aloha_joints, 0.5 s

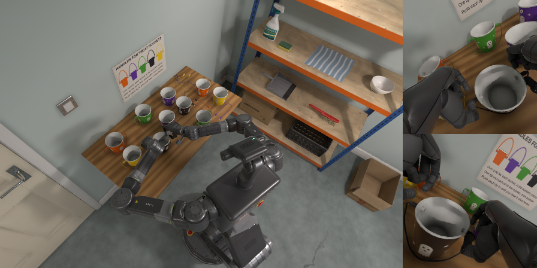R joints 65 23 -83 92 13 -49 77, 581 28 880, 32 27 -91, 90 23 38, 11, tips 17 28 106, 18 66 107, 6 43 74, -10 41 66, -22 39 59. L joints 76 43 -85 104 42 -69 84, 547 148 904, 5 -19 -98, -98 -22 -1, 12, tips 17 -28 106, 17 -66 108, 7 -43 74, -10 -40 66, -21 -39 60. Torso joints 300. Base. Camera -107 375 2143, 38 -36 -85, -60 -80 7
[1.323, 0.744, -1.475, 1.807, 0.734, -1.200, 1.474, 0.12, 0.017, -0.028, 0.106, 0.017, -0.066, 0.108, 0.007, -0.043, 0.074, -0.010, -0.040, 0.066, -0.021, -0.039, 0.060, 1.134, 0.403, -1.444, 1.598, 0.225, -0.861, 1.339, 0.12, 0.017, 0.028, 0.106, 0.018, 0.066, 0.107, 0.006, 0.043, 0.074, -0.010, 0.041, 0.066, -0.022, 0.039, 0.059, 0.300, 0.000, 0.000, 0.000]

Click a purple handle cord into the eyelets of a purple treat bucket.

[1.381, 0.869, -1.474, 1.926, 0.851, -1.069, 1.206, 0.12, 0.017, -0.028, 0.106, 0.017, -0.067, 0.108, 0.007, -0.044, 0.074, -0.010, -0.040, 0.066, -0.021, -0.039, 0.060, 1.184, 0.418, -1.446, 1.635, 0.282, -0.893, 1.327, 0.12, 0.017, 0.028, 0.106, 0.018, 0.067, 0.108, 0.006, 0.043, 0.074, -0.010, 0.041, 0.065, -0.021, 0.039, 0.059, 0.301, 0.000, 0.000, 0.000]
